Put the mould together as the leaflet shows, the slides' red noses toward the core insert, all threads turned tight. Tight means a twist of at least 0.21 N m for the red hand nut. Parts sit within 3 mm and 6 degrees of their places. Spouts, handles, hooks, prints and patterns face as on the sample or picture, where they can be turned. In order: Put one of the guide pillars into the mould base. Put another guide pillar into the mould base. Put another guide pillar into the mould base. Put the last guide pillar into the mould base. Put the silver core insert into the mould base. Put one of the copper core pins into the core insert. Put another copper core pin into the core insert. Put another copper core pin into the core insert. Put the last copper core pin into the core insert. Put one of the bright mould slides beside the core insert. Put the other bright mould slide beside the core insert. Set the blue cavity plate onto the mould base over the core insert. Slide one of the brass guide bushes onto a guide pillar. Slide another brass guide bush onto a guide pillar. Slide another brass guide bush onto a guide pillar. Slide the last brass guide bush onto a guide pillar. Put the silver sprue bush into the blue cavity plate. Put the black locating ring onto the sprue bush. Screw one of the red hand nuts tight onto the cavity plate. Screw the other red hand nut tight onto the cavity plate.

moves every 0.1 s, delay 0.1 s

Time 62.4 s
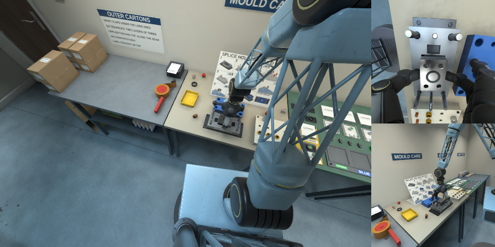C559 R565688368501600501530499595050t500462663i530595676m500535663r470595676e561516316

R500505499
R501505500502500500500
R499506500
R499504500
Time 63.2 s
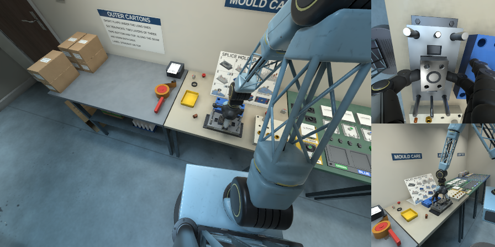C559 R565691368500600503530497595049t500463662i530595677m500536663r470595676e562517318

R500495501
R499488501
R499482500
R500484500
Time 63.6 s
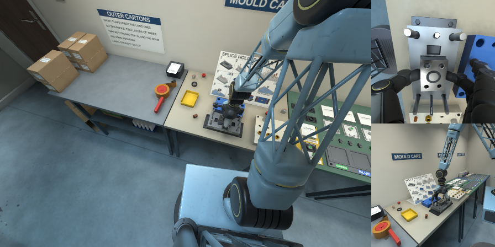C559 R565688368500600504529496596050t500463663i530595676m500536664r470595676e561515315

hold
hold
hold
R500502498502500499500
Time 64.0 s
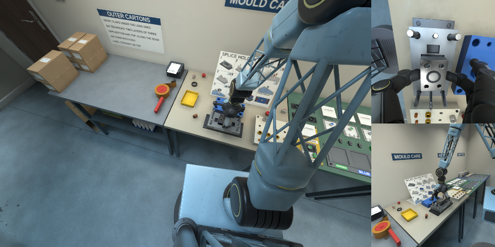C559 R565687368501600504529496596050t500463663i530595676m500536664r470595676e561514314

R500507498504500498500
R500509498
R500507499
R500505499
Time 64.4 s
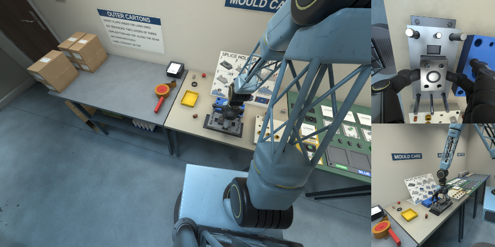C559 R565691367502600507529492595049t500463662i530595677m500536664r470595676e560516316

R500504500501500500500
R500505500
hold
Rt500516495m500473489
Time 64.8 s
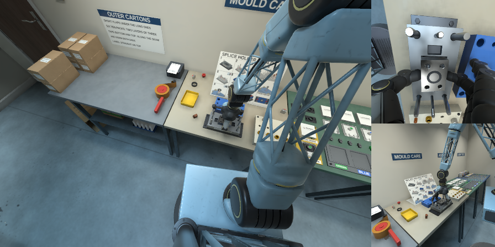C559 R565691367502600507529492595049t500464661i530595677m500537664r470595676e560516317

hold
R500502501
R500499501
R500496501
